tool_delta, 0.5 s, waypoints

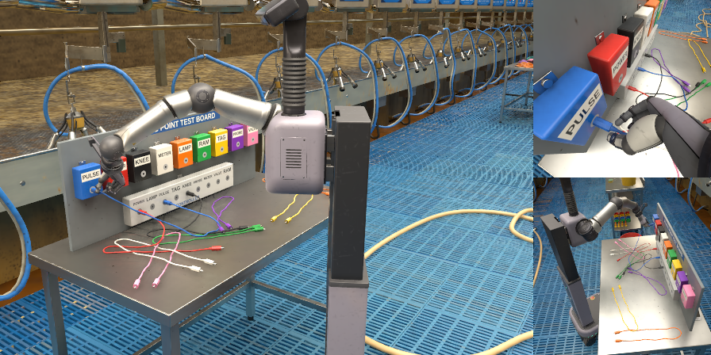R -514 527 1559, -68 73 9, 53 41 74, 6, tips 13 26 104, 14 53 105, 5 37 60, -9 34 53. Base. Camera 1530, 0 30 95, 100 0 0

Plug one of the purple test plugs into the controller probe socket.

R484579446482504518506t500496500i499504500m500499502r500500502 B500500500
